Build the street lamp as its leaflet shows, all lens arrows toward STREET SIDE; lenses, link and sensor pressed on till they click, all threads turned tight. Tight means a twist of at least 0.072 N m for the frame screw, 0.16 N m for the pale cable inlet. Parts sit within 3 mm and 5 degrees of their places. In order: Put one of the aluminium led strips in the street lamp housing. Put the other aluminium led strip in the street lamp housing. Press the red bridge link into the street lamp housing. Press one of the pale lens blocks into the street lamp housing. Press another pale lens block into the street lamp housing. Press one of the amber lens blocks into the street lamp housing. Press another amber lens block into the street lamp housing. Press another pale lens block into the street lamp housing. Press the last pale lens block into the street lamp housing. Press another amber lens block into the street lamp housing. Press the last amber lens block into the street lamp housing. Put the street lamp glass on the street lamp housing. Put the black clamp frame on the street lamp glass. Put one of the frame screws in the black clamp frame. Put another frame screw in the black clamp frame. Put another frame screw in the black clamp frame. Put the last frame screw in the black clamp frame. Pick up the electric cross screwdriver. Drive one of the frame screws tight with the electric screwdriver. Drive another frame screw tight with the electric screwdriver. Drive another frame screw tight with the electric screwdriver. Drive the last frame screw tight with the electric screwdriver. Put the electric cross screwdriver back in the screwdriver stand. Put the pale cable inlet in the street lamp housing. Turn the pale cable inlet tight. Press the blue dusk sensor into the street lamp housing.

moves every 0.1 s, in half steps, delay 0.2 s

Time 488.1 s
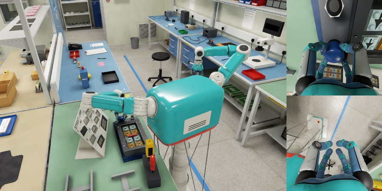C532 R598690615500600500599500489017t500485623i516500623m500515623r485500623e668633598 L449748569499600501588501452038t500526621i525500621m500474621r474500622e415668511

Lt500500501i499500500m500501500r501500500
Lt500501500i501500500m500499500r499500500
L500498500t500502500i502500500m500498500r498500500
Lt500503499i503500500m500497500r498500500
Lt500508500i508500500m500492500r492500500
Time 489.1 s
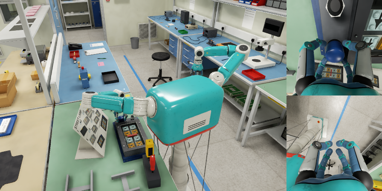C532 R598689616500600500599500489017t500485623i516500623m500515623r485500623e668633598 L449748569500600500588500452059t500537623i535500622m500464623r463500623e415668511

L500470500
L500460500
L501446498t500508500i509500500m500491500r492500500
L500432496t500517500i518500500m500483500r483500500
L502412492t500523500i524500500m500477500r477500500
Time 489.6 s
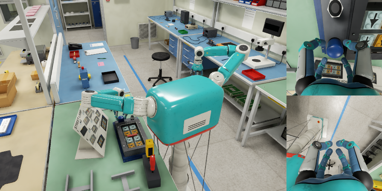C532 R598690616500600500599500489017t500485623i516500623m500515623r485500623e668633598 L449742569500600500588500452061t500537623i537500623m500463623r462500623e415665510

L503394481r482500500
L505382473
L506382471i504500500
L506398476e504448471
L505422482m500499500
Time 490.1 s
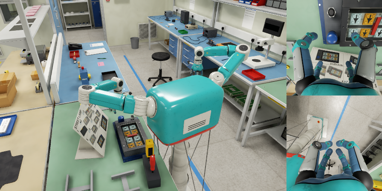C532 R598690616500600500599500489017t500485623i516500623m500515623r485500623e668633598 L450718566500600500588500452107t500561623i560500623m500440623r440500623e414653503

L502450488
L501478494
hold
hold
L501498498
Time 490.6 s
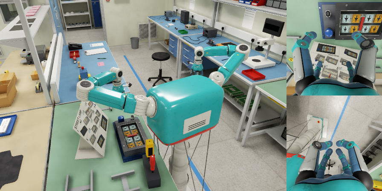C532 R598690616500600500599500489017t500485623i516500623m500515623r485500623e668632598 L451701561500600500588500452110t500562623i562500623m500439623r439500623e415644498

hold
hold
hold
hold
hold
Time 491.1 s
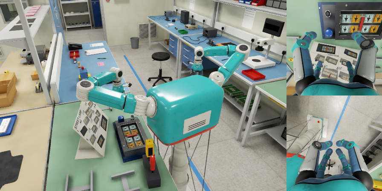C532 R598690616500600500599500489017t500485623i516500623m500515623r485500623e668632598 L451701561500600500588500452110t500562623i562500623m500439623r439500623e415644498

hold
hold
hold
hold
hold
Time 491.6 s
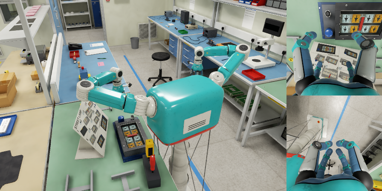C532 R598690616500600500599500489017t500485623i516500623m500515623r485500623e668632598 L451701561500600500588500452110t500562623i562500623m500439623r439500623e415644498

done
